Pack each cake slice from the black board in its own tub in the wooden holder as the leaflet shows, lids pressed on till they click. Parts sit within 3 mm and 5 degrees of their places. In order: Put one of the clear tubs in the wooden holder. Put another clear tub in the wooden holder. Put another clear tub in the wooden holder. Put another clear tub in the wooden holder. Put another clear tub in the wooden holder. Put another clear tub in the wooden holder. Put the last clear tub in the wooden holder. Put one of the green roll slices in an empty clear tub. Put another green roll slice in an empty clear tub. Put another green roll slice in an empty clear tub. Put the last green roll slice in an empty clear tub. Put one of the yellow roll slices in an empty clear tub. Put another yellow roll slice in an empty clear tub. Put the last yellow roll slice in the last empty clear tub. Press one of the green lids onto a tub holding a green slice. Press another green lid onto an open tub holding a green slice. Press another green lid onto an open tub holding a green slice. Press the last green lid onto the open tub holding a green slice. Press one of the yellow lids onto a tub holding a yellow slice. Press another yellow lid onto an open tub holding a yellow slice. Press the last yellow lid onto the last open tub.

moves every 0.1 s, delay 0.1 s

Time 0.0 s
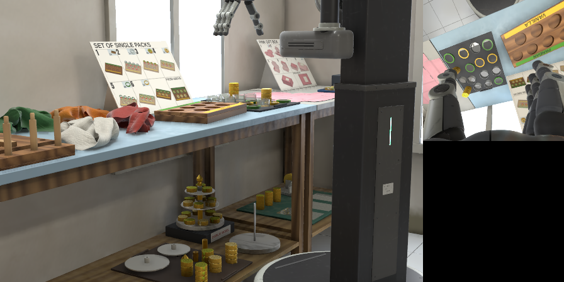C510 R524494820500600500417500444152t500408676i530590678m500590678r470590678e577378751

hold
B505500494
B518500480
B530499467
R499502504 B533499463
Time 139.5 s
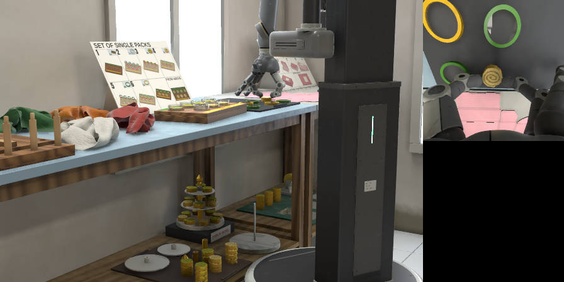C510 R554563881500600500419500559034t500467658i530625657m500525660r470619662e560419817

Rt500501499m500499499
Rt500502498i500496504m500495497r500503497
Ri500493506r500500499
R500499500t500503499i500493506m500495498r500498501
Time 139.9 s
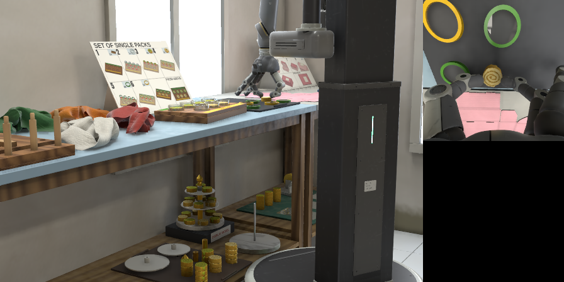C510 R554563881500600500419500559032t500468658i530623658m500524660r470618663e560419817

R500494500i500493506r500499501
R500488499i500492506r500501500
R497479494500496500500i500494504m500496499
R494472487500491500500i500498501
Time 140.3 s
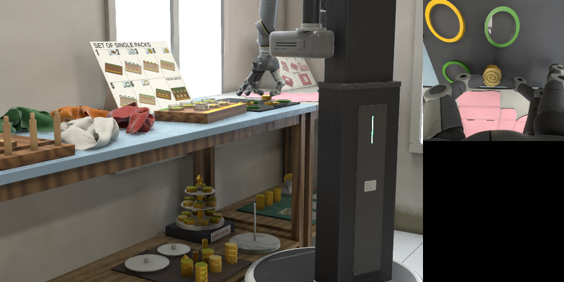C510 R554560880500600500419500558031t500469658i530613666m500523659r470614666e561415814

R488471476500482500500t500504499i500497502m500496499r500497502e499473477
R482475464499474500500i500495503r500496503e499471474
R478483458499470499500
R477489456500468499500
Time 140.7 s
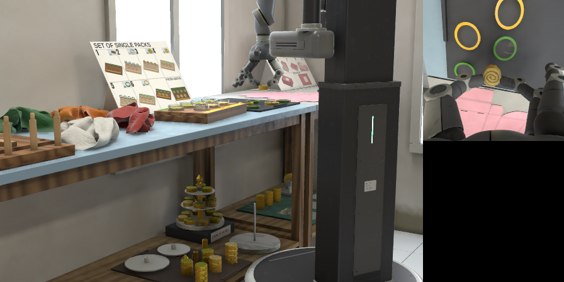C510 R547548868500600500405500530030t500469658i530609669m500523660r470612668e561403803

R478494455500468500500i500497501m500495499
R478496454499468500500
R478498455499468500500
R477499456499468500500
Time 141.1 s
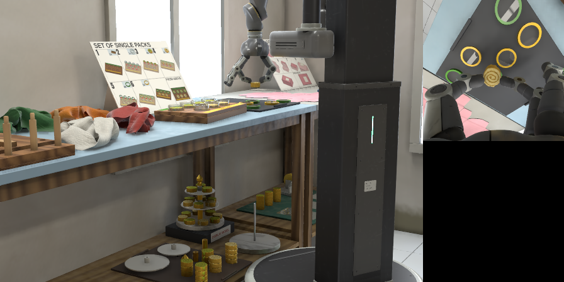C510 R537545848500600500402500480029t500470658i530605671m500522660r470610668e562395794

R477499455499468500500
R478500455500468500500
R478500455500468500500
R477500455499468500500
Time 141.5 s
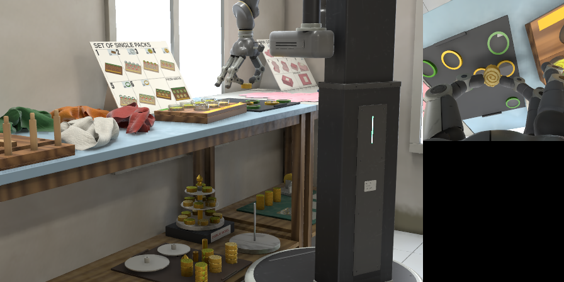C510 R527545827500600500425500434029t500470658i530605671m500522660r470610669e560391787

R478500456499468500500
R478500455500468500500
R477500455500468500500
R478500455499468500500
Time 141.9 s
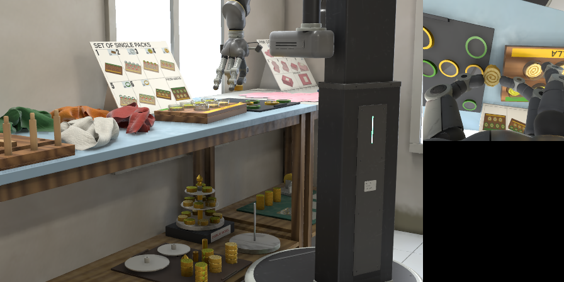C510 R517545807500600501466501406028t500470658i530605671m500522660r470610669e556389781

R478500455499468500500
R478500455500469500500e487499484
R478500455500468500500e486500484
R477500455499468500500
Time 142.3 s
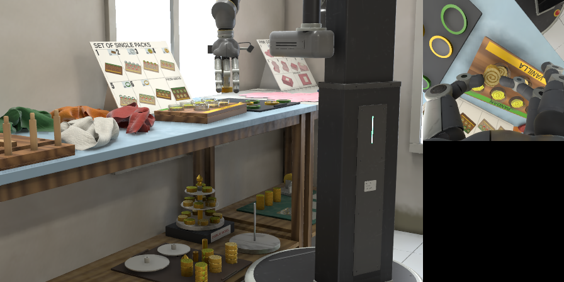C510 R507545787500600501516500401028t500470658i530605671m500522660r470610669e551389774

R477500455499468500500
R478500455499468501500
R478500455499469501500
R478500457500470500500
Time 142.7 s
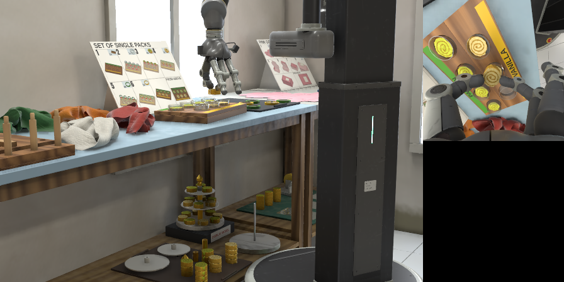C510 R497545766500600500562500421028t500470658i530605671m500522660r470610669e545390770

R481502463500473500500
R485505469499478501500
R491507481499486501500
R495508491500493500500
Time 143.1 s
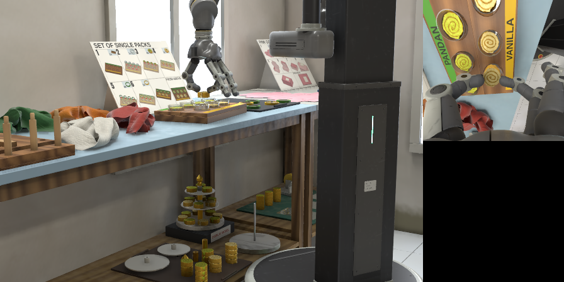C510 R489547751500600500587500450028t500470658i530605671m500522660r470610669e538393767

R498506496
hold
hold
hold
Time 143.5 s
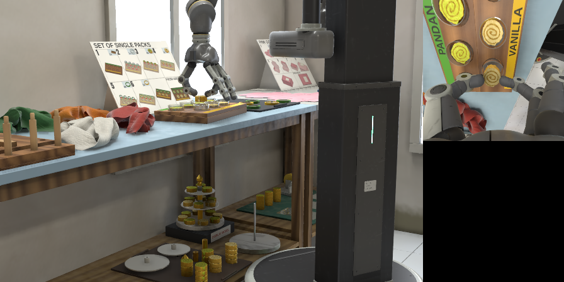C510 R489549750500600500589500453028t500470658i530605671m500522660r470610669e536395767

hold
hold
hold
R501504500500498500500
R501509500500496500500
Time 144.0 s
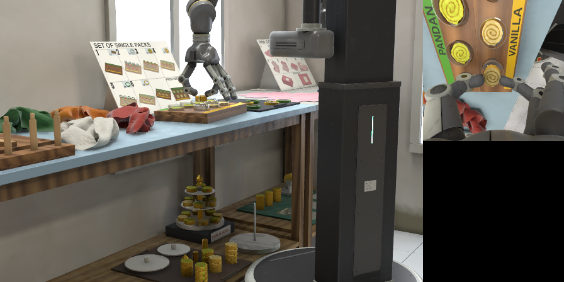C510 R489549750500600500589500454028t500470658i530605671m500522660r470610669e536395767

R501511500500497500500
R500511500500498500500
R500509500
R500505500
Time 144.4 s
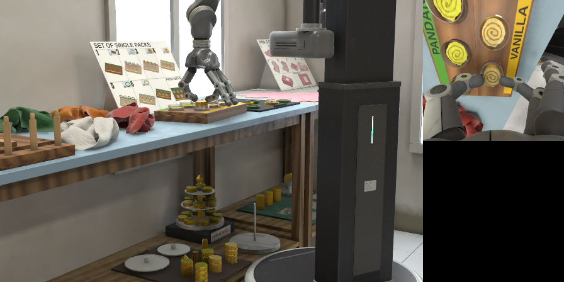C510 R489554750500600500591500458028t500470658i530605671m500522660r470610669e532398767

R500502500
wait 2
Rt500502499m500497499
R501498500t500501500m500499500
R501497500t500499500m500501500
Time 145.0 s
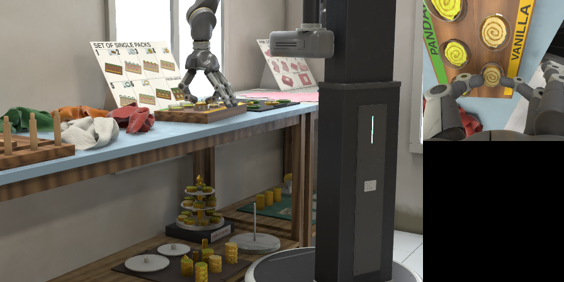C510 R489555750500600500591500458028t500470658i530605671m500522660r470610669e532398767

R500495500t500497500m500502500
R500492500t500496500m500504500
R500488500t500493501i500507496m500511500r500505497
R500484500t500491507i500512493m500518510r500509493
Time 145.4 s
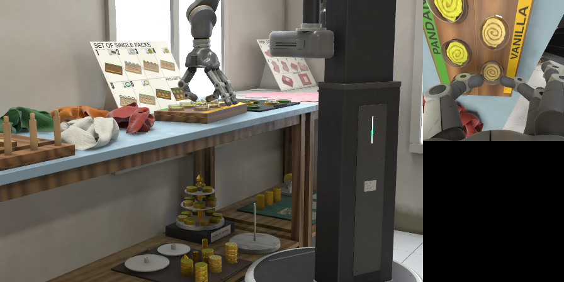C510 R489552750500600500591500458034t500467658i530605671m500525661r470611668e535396767

R501481501t500485517i500512492m500516514r500508493
R505480507500503501500t500489514i500512491r500509492
R511482515500506501500i500509493m500506507r500508493e522485498
R519487526500509500500t500498503
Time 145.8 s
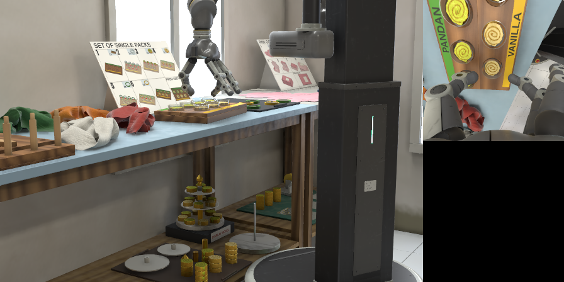C510 R490543752499600500589501455066t500453673i530620661m500543674r470617664e543390767

R524493535500512500500i500503498r500507494
R526498539500513500500t500501499
R528499540501514500500
R529500540501515501500r500504497
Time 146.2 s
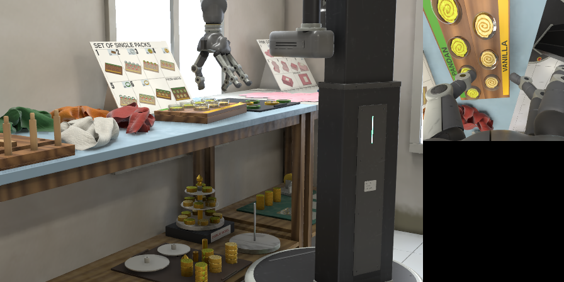C510 R501541767499600501579501439071t500452675i530623658m500546676r470622659e553386770

R529500541501514501500i500502498
R528500541501514500500
R528501541501514500500r500501499
R528502540501514500500
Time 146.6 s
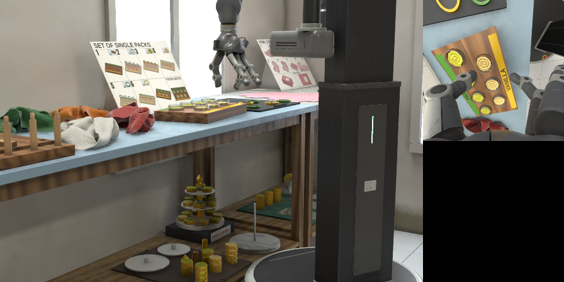C510 R514541786498600502564503423070t500452675i530623659m500546676r470625657e562384775

R529503540501515500500i500503497
R528506540501514500500
R527510540501514500500
R525515538501513500500
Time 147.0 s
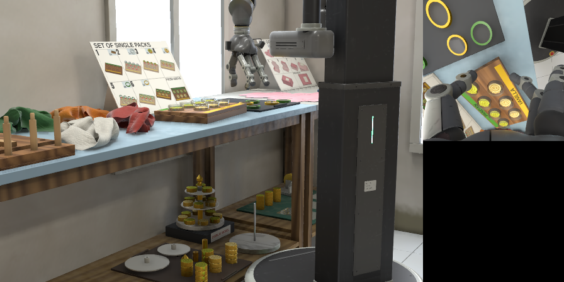C510 R526543804498600503545504411070t500452675i530623659m500546677r470625657e567386782

R523519533501511500500
R518522524501509499500
R511523516501506499500
R505519508
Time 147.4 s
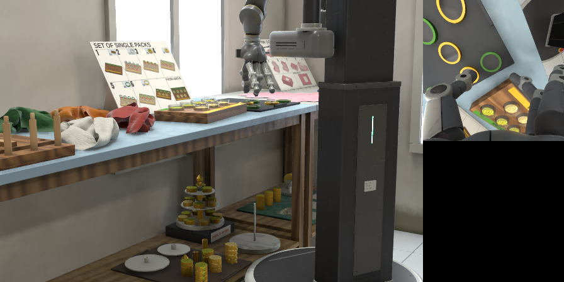C510 R535552817499600504530504405070t500452675i530622659m500546677r470625657e566392793

R501512503
R500505500
R500502499500500500500
hold
